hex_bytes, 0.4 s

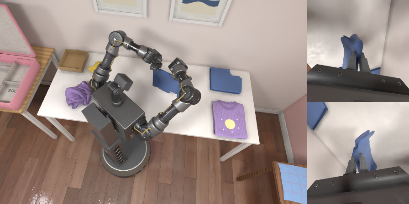R 250 1222 883, 12 97 22, -46 25 -85, 10. L 76 1222 976, 12 97 23, 45 -26 85, 10. Base. Camera 2344, 3 88 48, 100 -4 0

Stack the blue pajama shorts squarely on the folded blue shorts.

80A8077F2800800800F1B7FE8087FB800800800F2A800800800
